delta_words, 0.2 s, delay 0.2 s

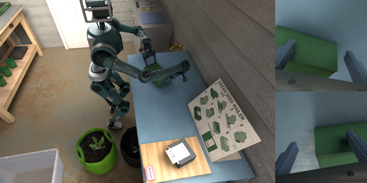R 281 920 939, -26 91 31, -75 0 -66, 90. L 121 921 1128, 26 91 -33, 77 1 64, 91. Base. Camera 975, 0 76 65, 100 0 0

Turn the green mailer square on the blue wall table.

R right 4 up 1 near 6 tipaway 0 close 1 L left 3 up 1 away 7 tipaway 0 B500500500
